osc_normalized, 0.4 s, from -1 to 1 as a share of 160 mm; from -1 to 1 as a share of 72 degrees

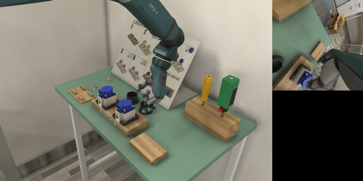R 240 -500 127, 48 47 -74, -87 16 -47, 46, tips 15 5 125, 15 88 126, 6 44 74. Base. Camera -371 -174 608, 75 -38 -54, -44 -90 1

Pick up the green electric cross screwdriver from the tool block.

[-0.048, 0.002, 0.025, -0.029, -0.164, 0.298, 0.04, 0.000, 0.000, 0.000, 0.000, 0.000, 0.000, 0.000, 0.000, 0.000, 0.000, 0.000, 0.000]
